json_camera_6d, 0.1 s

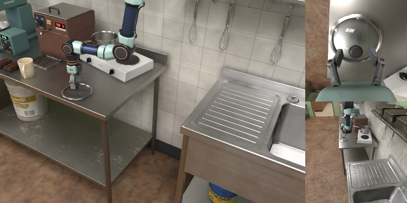R -446 -104 1724, -3 82 57, 15 -56 81, 72. Base. Camera 932, 4 -82 -56
{"arm": {"position": [-0.446, -0.104, 1.724], "rotation": [-0.988, -0.113, 0.107, 0.152, -0.562, 0.813], "gripper": 0.072}, "base": [0.000, 0.000, 0.000]}

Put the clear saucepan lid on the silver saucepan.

{"arm": {"position": [-0.447, -0.094, 1.731], "rotation": [-0.988, -0.116, 0.104, 0.152, -0.556, 0.817], "gripper": 0.072}, "base": [0.000, 0.000, 0.000]}
